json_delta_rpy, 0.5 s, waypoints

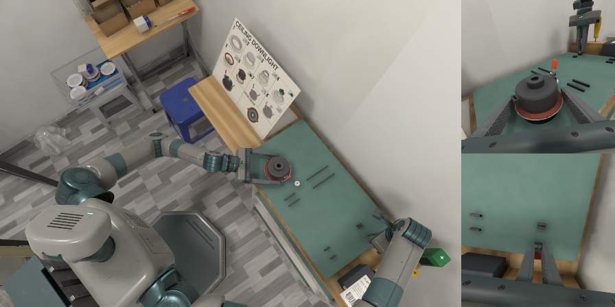R 662 -573 53, 0 1 -100, 98 -22 0, 15. L 621 -147 54, 64 -70 -33, -74 -67 0, 104. Base. Camera 312 -281 1141, 20 27 -94, 69 -72 -6

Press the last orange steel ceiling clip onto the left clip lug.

{"right": {"position": {"x": -0.5, "y": 11.4, "z": 63.6}, "grip": 0.00}, "left": {"position": {"x": -0.1, "y": -0.4, "z": 0.3}, "rotation": {"roll": -0.1, "pitch": -0.1, "yaw": 0.1}, "grip": 0.79}, "base": {"forward": -0.1, "left": 0.1, "turn_left": 0.0}}
